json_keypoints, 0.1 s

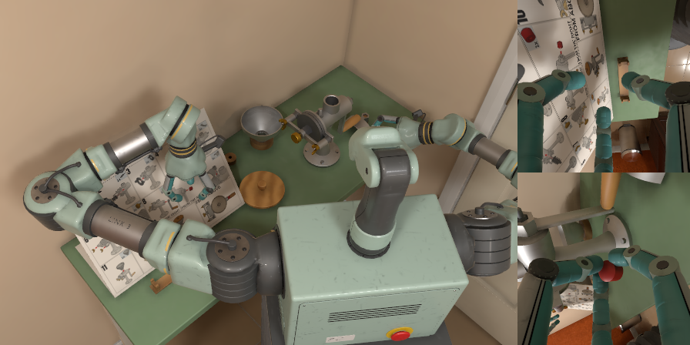R 579 -199 96, 44 77 -47, -67 -7 -74, 11, tips 0 -9 141, 16 5 144, -14 4 144. L 357 301 210, -1 0 -100, -52 -85 1, 45, tips 0 30 146, 26 -15 147, -26 -15 147. Base. Camera -398 221 1227, 61 -7 -79, -11 -99 0
{"right": {"points": [526.6, -290.5, 152.7, 589.7, -197.6, 107.6, 569.2, -199.7, 85.0], "thumb": [0.0, -9.3, 141.5], "index": [15.7, 5.2, 144.3], "middle": [-13.6, 3.6, 143.9]}, "left": {"points": [358.6, 300.8, 329.9, 340.6, 273.1, 210.1, 374.3, 328.1, 209.7], "thumb": [0.0, 29.9, 146.1], "index": [26.3, -15.4, 146.6], "middle": [-26.3, -15.4, 146.9]}, "base": [0.0, 0.0, 0.000]}

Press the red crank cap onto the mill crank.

{"right": {"points": [551.3, -301.0, 165.2, 606.7, -203.9, 120.3, 590.6, -202.3, 108.4], "thumb": [0.0, 1.9, 134.6], "index": [-12.3, -6.0, 125.3], "middle": [15.2, -5.8, 124.9]}, "left": {"points": [358.7, 301.0, 329.8, 340.7, 273.2, 210.0, 374.5, 328.4, 209.6], "thumb": [0.0, 30.0, 146.1], "index": [26.6, -15.6, 146.6], "middle": [-25.8, -15.6, 146.8]}, "base": [0.0, -0.1, 0.000]}
